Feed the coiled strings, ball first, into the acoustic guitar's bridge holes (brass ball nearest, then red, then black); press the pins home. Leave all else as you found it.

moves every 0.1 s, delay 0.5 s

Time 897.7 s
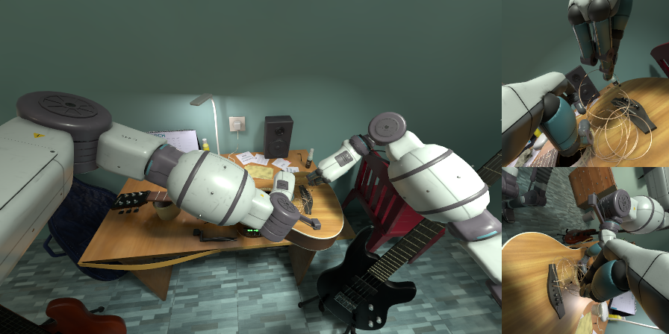C540 R550613362471587540419500442000t519551654i525564655m509556579e636607271 L526629363508587549486550414004t524459634i527424635m509446593e415543321 E494540

R494516493 L492497496
R498518493 L497499498
R504516495
R510511497 L501501501
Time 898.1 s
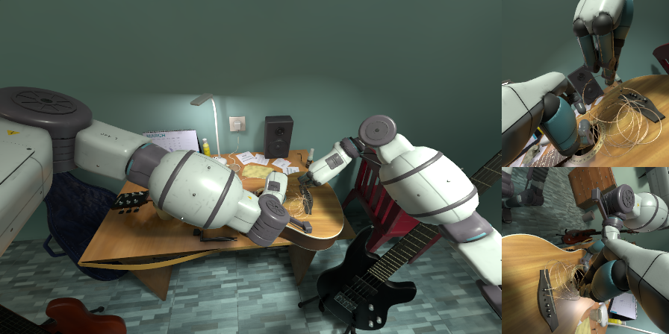C540 R542614359471587541419500442000t519551654i525564655m509556579e634609273 L518626359508587549486550414004t524459634i527424635m509446593e409541319 E494540

R516506500 L504501503
R519502501 L507502504
R521500504 L509503504e510502503
R520500506 L509504505e510503503
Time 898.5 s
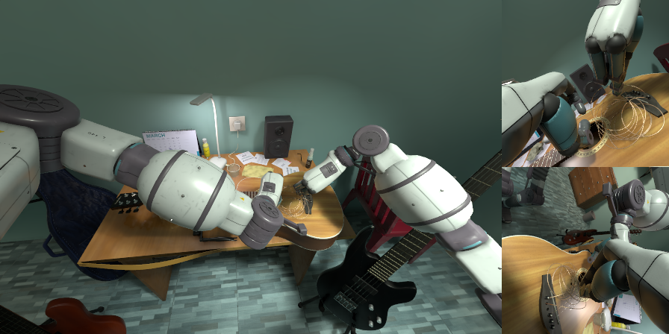C540 R539620356471587540419500442000t519551654i525564655m509556579e633612270 L515625357508587549486550414004t524459634i527424635m509446593e405539318 E494540

R519500510 L509503506e510502503
R515501513 L509504505e509503503
R510501517 L510502505e510502503
R504502517 L509503505e509502503
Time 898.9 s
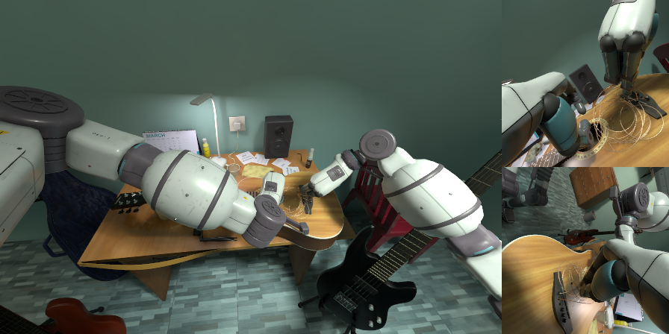C540 R546622356471587541419500442000t519551654i525564655m509556579e636611266 L517625358508587549486550414004t524459634i527424635m509446593e406540318 E494540

R501501512 Le506501502
R500500505
L500499500
hold
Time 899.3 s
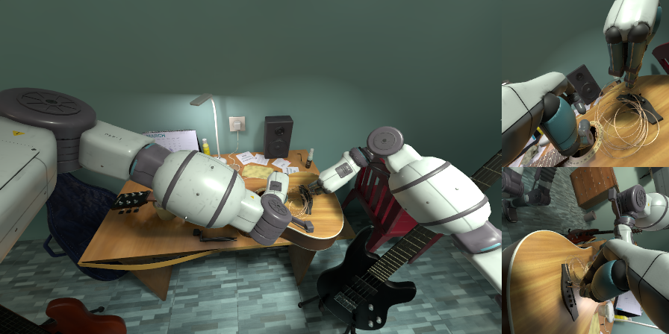C540 R553623361471587540419500441000t519551654i525564655m509556579e638610266 L521627360508587549486550414004t524459634i527424635m509446593e410541320 E494540

hold
hold
hold
R501500501
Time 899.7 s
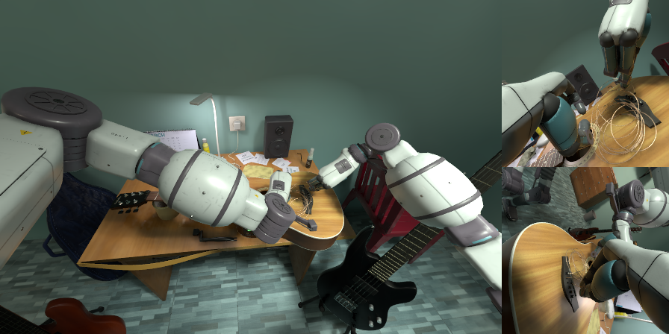C540 R553623365471587540419500441000t519551654i525564655m509556579e636609269 L522627361508587549486550414004t524459634i527424635m509446593e412541320 E494540

hold
hold
hold
hold
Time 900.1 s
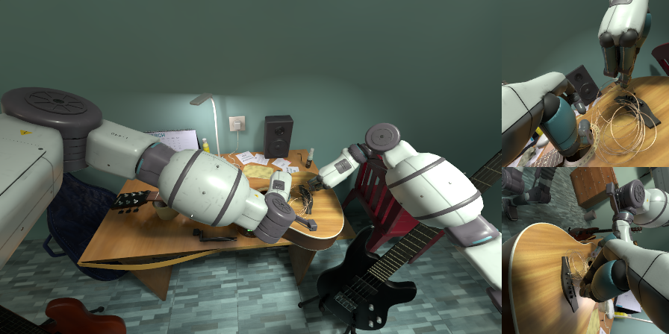C540 R553623365471587540419500442000t520551654i525564655m509556579e636609269 L523627361508587549486550414004t524459634i527424635m509446593e412541320 E494540

hold
hold
hold
hold
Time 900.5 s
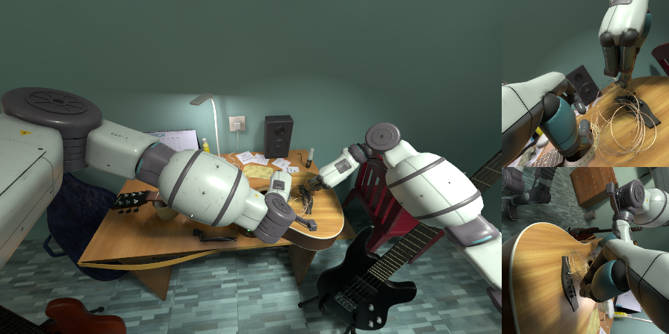C540 R554623365471587540419500442000t520551654i525564655m509556579e636609269 L523627361508587549486550414004t524459634i527424635m509446593e412541320 E494540

hold
hold
hold
hold
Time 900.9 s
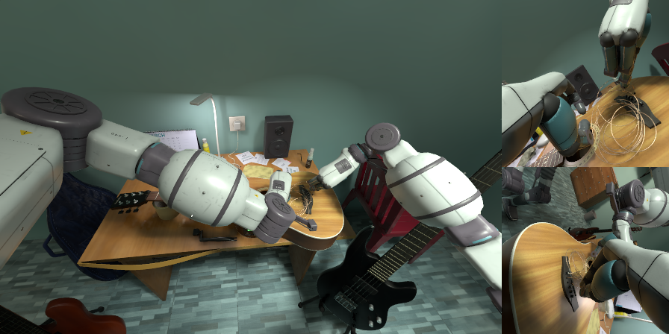C540 R554623365471587540419500442000t520551654i525564655m509556579e636609269 L523627361508587549486550414004t524459634i527424635m509446593e412541320 E494540

hold
hold
hold
hold
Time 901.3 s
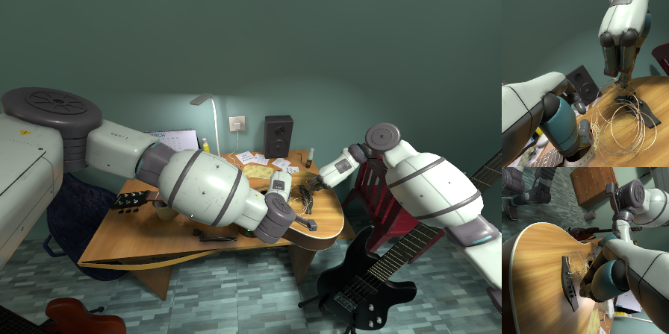C540 R554623365471587540419500442000t520551654i525564655m509556579e636609269 L523627361508587549486550414004t524459634i527424635m509446593e412541320 E494540

hold
hold
R498505500
R497509500
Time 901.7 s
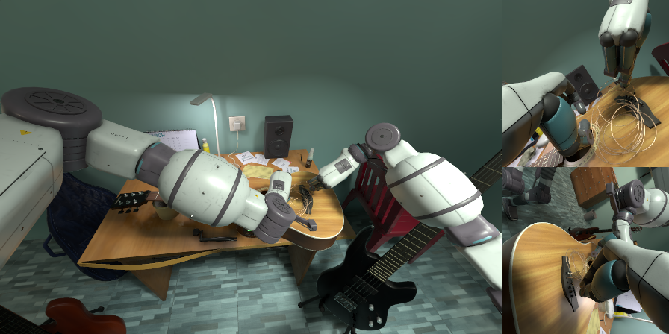C540 R554623365471587540419500442000t520551654i525564655m509556579e636609269 L523627361508587549486550414004t524459634i527424635m509446593e412541320 E494540

R495510499
R495507500
R496504500
hold
